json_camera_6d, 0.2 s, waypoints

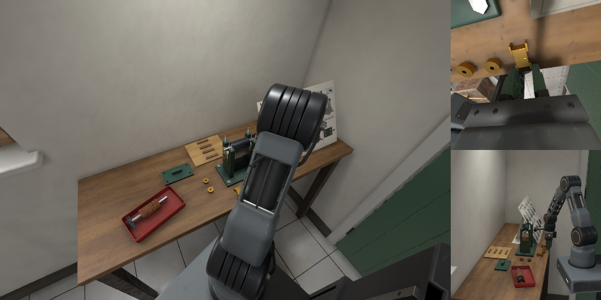R 207 133 788, 0 70 71, 89 -32 32, 24. Base. Head -45 46. Camera 1443, 0 -70 -72
{"arm": {"position": [0.207, 0.133, 0.788], "rotation": [-0.451, -0.637, 0.626, 0.893, -0.319, 0.319], "gripper": 0.024}, "base": [0.000, 0.000, 0.000], "head": [-0.790, 0.801]}

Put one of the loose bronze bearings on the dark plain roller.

{"arm": {"position": [0.206, 0.111, 0.766], "rotation": [-0.451, -0.638, 0.625, 0.893, -0.320, 0.317], "gripper": 0.001}, "base": [0.000, 0.000, 0.000], "head": [-0.789, 0.801]}
